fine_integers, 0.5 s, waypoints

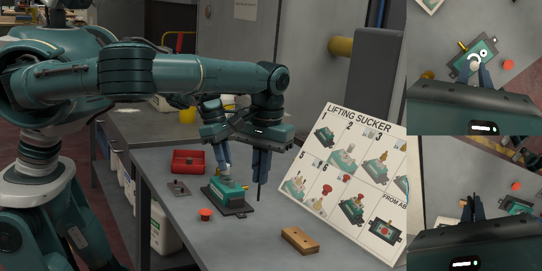R 523 -232 192, 0 1 -100, -83 56 1, 4. L 459 40 108, 29 -16 -94, -47 -88 0, 20. Base. Camera 417 -1061 547, -2 95 -31, 100 4 5
52325,-23168,19202,-14687,27674,166,437,45924,3971,10776,29274,-7377,4943,2036,0,0,0

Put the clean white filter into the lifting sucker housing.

52299,-23140,19241,-14690,27671,168,0,46510,3703,8155,29267,-7376,4972,36,-1,0,1
